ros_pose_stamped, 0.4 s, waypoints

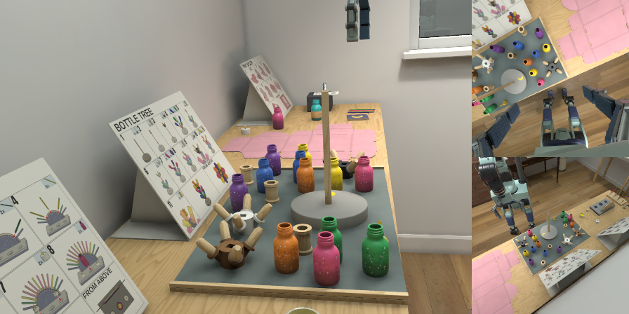R 485 24 374, -1 4 -100, 14 -99 -4, 138. Base. Camera 59 1219 458, 55 -79 -28, -83 -55 -8
pose: {position: {x: 0.4848, y: 0.0236, z: 0.3739}, orientation: {x: -0.997, y: -0.072, z: 0.003, w: 0.020}}
gripper: {position: 0.1380}
base: {forward: 0.0000, left: 0.0000, turn_left: 0.000}

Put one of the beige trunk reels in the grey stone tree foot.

pose: {position: {x: 0.5340, y: 0.0868, z: 0.3106}, orientation: {x: -0.938, y: -0.333, z: -0.007, w: 0.099}}
gripper: {position: 0.0980}
base: {forward: 0.0001, left: 0.0002, turn_left: 0.000}
